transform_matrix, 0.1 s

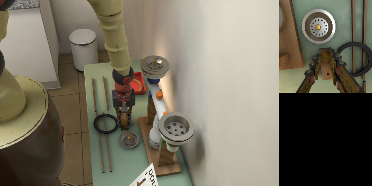R 453 100 41, 0 -1 -100, -100 7 0, 22. Camera 351 -675 1011, 15 69 -71, 98 -19 2
matrix: -0.066 -0.998 -0.003 0.453 -0.998 0.066 -0.007 0.100 0.007 0.002 -1.000 0.041; gripper: 0.022

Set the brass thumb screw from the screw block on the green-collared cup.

matrix: -0.066 -0.998 -0.002 0.454 -0.998 0.066 -0.007 0.100 0.007 0.002 -1.000 0.066; gripper: 0.013
